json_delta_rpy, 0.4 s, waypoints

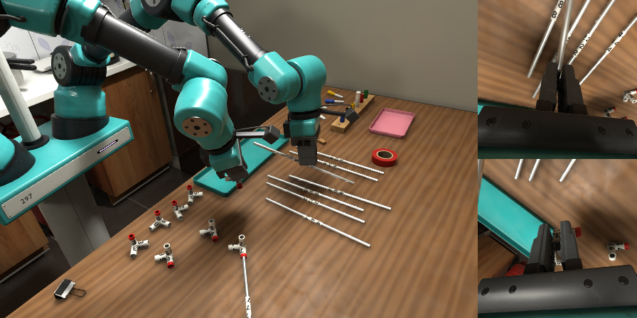R 710 26 110, 9 39 -92, 55 -78 -28, 12. L 818 163 84, 17 -15 -98, 19 -97 18, 7. Camera 1027 -472 533, -44 70 -55, 87 49 -8

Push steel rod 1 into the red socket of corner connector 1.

{"right": {"position": {"x": 3.3, "y": -13.4, "z": 57.4}, "rotation": {"roll": 16.3, "pitch": 11.5, "yaw": 2.4}, "grip": 0.00}, "left": {"position": {"x": -44.2, "y": -48.0, "z": 40.9}, "rotation": {"roll": -10.5, "pitch": 19.8, "yaw": 11.9}, "grip": 0.00}}
